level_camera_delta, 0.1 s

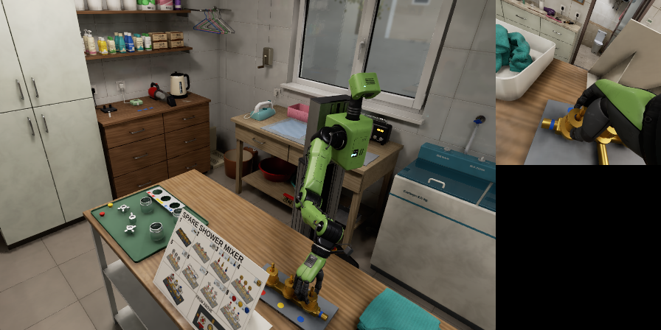R 240 874 737, 11 98 -17, -82 0 -57, 37, tips 11 21 124, 22 73 126, 4 73 125, -13 65 122. Base. Camera 1775, 2 47 88, 100 -3 0

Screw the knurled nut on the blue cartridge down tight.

R499500501503498501505t500497500i500503500m500503500r500505500 B500500500
